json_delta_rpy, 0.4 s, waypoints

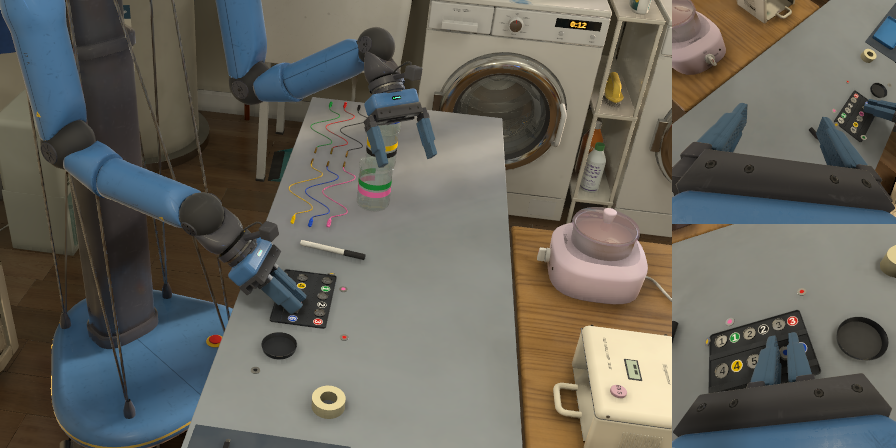R 581 -55 24, 65 38 -65, 51 -86 0, 15. L 548 258 191, 67 -26 -69, -36 -93 0, 94. Camera 1404 -853 967, -56 61 -56, 71 70 6

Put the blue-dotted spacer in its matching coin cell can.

{"right": {"position": {"x": 0.0, "y": -0.2, "z": 0.0}, "rotation": {"roll": 0.0, "pitch": 0.5, "yaw": -0.3}, "grip": 0.32}, "left": {"position": {"x": -0.2, "y": 0.1, "z": 0.2}, "rotation": {"roll": 0.1, "pitch": 0.2, "yaw": -0.7}}}
